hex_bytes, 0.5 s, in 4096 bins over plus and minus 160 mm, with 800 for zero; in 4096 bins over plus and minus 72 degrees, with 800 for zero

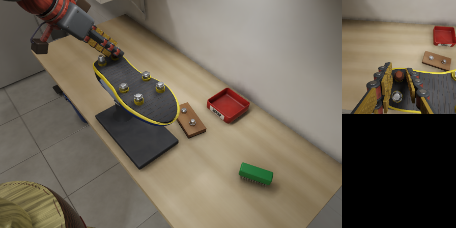R -150 386 559, 39 81 43, 74 0 -67, 27. Camera 632, 0 75 66, 100 1 0

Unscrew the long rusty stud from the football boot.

8077E68015D7805AF8CC0
